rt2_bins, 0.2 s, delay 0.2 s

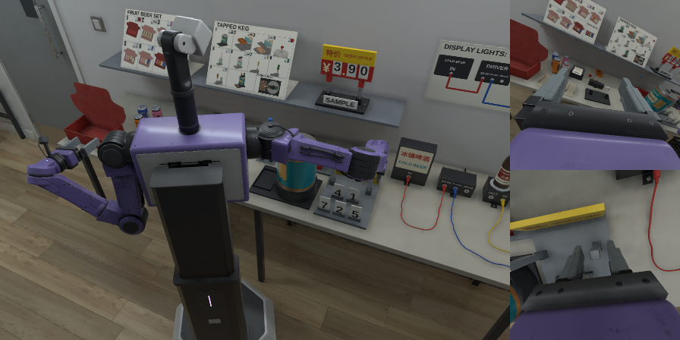R 270 -688 874, 31 -15 -94, -45 -89 0, 44. L 245 427 1156, 90 -43 -7, -41 -89 20, 94. Base. Camera -895 -188 1977, 75 0 -66, -4 -100 -4

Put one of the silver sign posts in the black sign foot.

0 128 128 129 128 128 128 245 128 128 128 128 128 128 0 128 128 128
